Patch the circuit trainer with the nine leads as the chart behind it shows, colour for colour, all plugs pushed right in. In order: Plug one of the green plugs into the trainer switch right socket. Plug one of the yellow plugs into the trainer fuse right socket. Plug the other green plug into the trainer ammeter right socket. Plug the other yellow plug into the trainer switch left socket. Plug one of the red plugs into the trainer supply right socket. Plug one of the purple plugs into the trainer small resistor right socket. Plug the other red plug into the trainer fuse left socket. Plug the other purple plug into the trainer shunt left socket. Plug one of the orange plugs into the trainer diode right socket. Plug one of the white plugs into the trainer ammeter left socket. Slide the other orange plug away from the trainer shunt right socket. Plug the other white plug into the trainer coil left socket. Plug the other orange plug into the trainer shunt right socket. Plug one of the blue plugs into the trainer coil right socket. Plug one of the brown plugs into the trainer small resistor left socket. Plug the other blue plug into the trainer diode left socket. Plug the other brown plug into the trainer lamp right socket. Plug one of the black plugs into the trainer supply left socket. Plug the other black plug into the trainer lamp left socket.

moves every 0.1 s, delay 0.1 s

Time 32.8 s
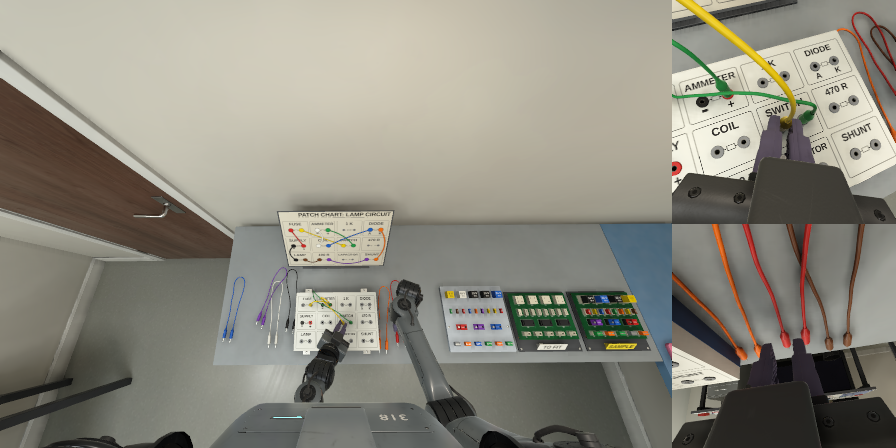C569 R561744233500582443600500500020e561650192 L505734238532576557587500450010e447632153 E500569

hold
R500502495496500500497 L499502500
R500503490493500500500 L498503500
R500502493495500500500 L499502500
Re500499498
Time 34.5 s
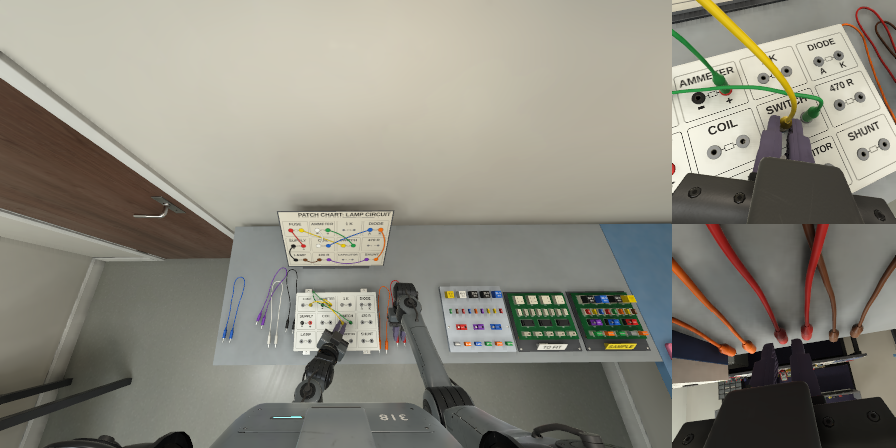C569 R561749224500566425600500500017e561651197 L505738238533575558587500450010e447634155 E500569

R500508498 L497513495
hold
L497507496
R500500499500500500483 L498504498497500502510e505499500
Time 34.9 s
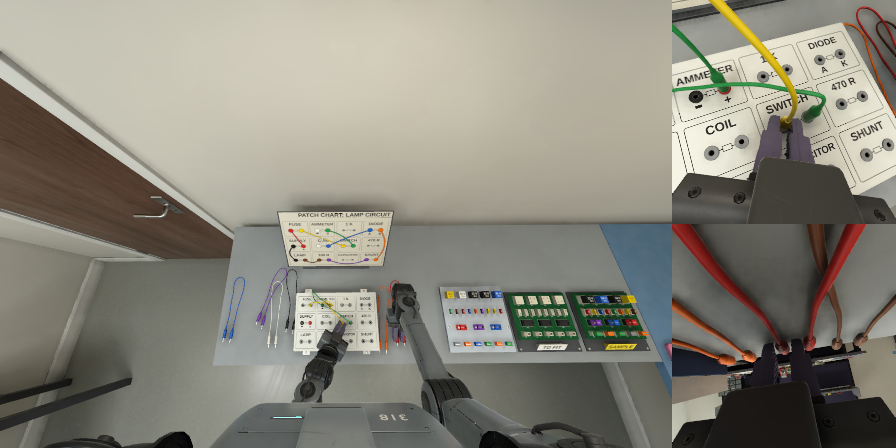C569 R561751223500565424600500500017e560651201 L505740238533574559587500450010e447635156 E500569

L498503498498500502507
L498503498498500501500
hold
hold
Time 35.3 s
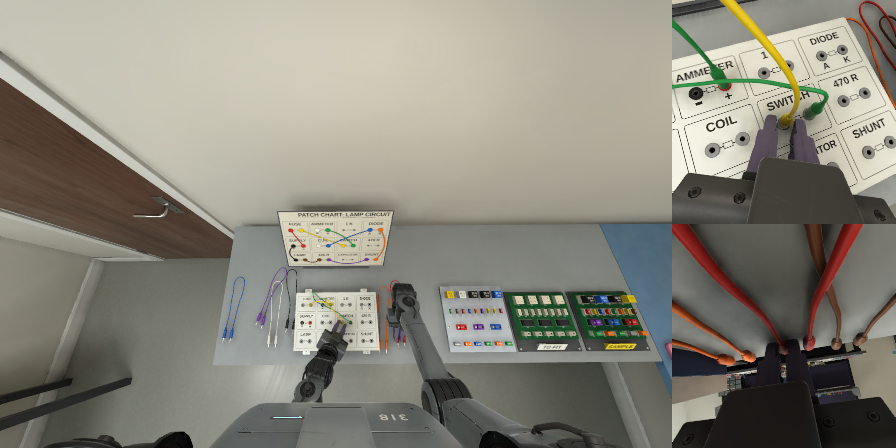C569 R561751223500565424600500500010e560651201 L504740238532576557587500450017e448634156 E500569

hold
L501499500
hold
hold
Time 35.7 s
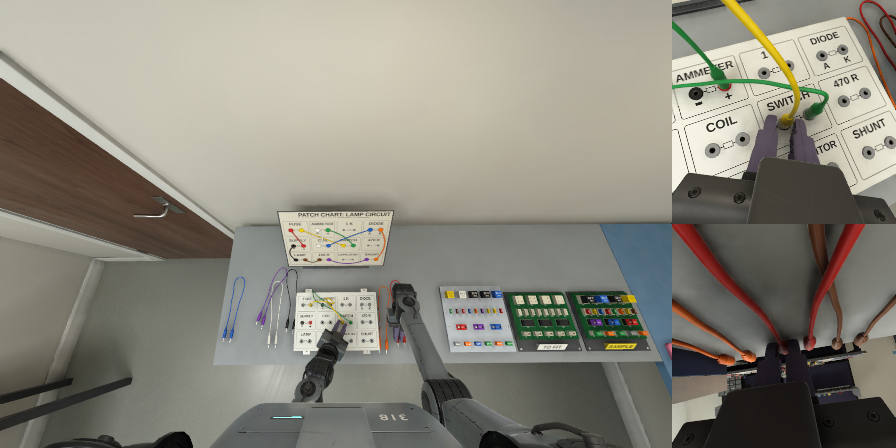C569 R561751223500565424600500500010e560651201 L505740238532576557587500450017e448634156 E500569

R500491501504498500500 L496491493
R499482502508496500500 L492480487
R497477500512494501500 L486469483499500501500
R495473503515493501500 L481460487497499502500
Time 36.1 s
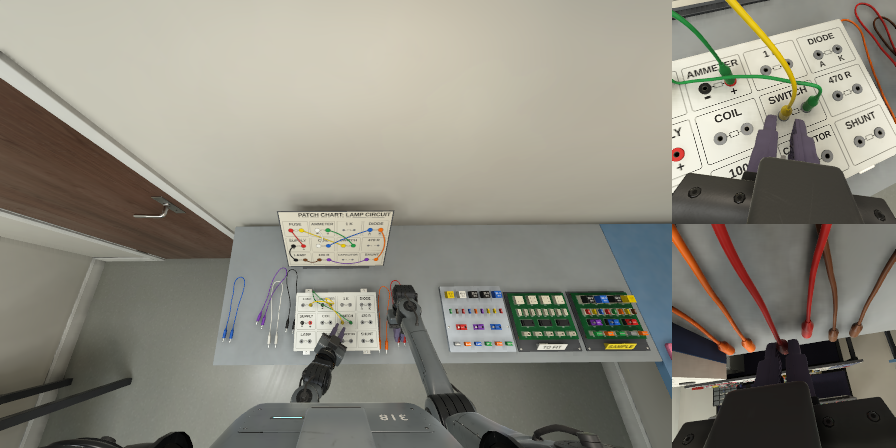C569 R561746224503572430600500504010e561650194 L502734234532576556587500450017e446631152 E500569

R492472504516492501500 L476456492495498503500
R489473504516492502500 L470458497493498504500
R487473504516492503500 L464462503492497505500
R485474505516491503500 L459467507490497505500
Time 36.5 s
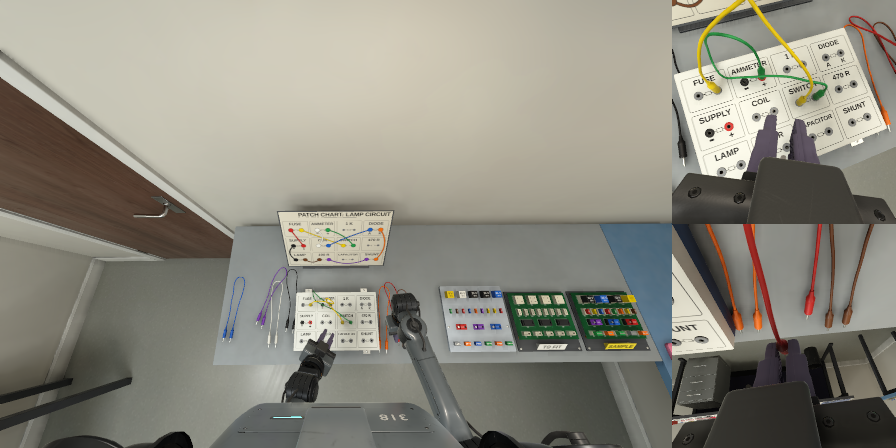C569 R557734226508587451599500516010e566645175 L490716231527582550588500452017e440620140 E500569

R484475505516491504500 L455475511488497506500
R481476505516492505500 L451482514487496507500e500504503
R478477505516492505500 L451490516485495507500
R476478506516492505500 L452498517484495507500
